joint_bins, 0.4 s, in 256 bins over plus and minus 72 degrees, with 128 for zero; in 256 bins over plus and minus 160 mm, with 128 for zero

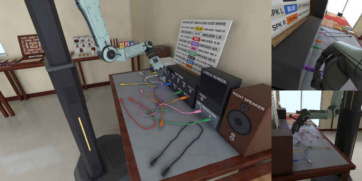R joints -6 5 89 -42 -97 124, 532 -111 893, 32 -15 -94, -42 -91 0, 0, tips 22 45 128, 26 66 129, 8 52 81, -13 51 72. Torso joints 803. Base. Camera -145 -803 1310, 45 75 -49, 84 -54 -6

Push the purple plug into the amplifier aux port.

128 128 128 128 128 128 26 128 123 129 127 134 130 128 128 132 128 127 131 128 128 128 128
